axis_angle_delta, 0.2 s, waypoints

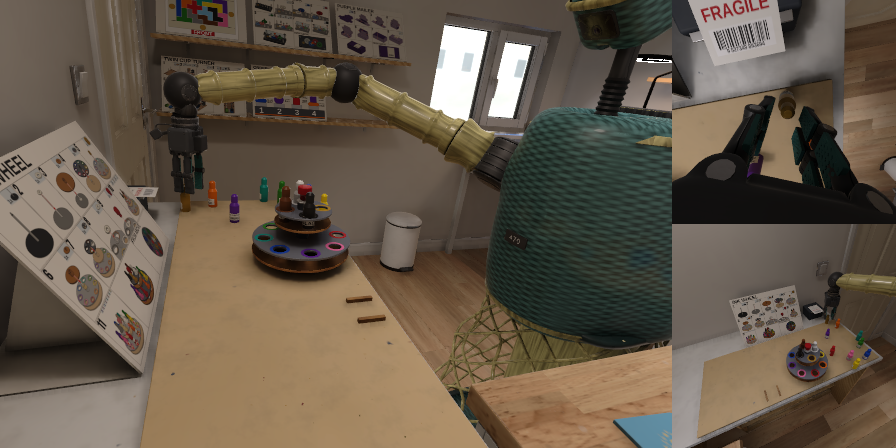R 883 -447 970, -1 -1 -100, -50 -86 1, 35. Camera 882 577 1282, -36 -86 -38, -93 35 9

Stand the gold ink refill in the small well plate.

position: 0.0 0.1 -0.5; rotation: 0.41 -0.91 0.03 0.1
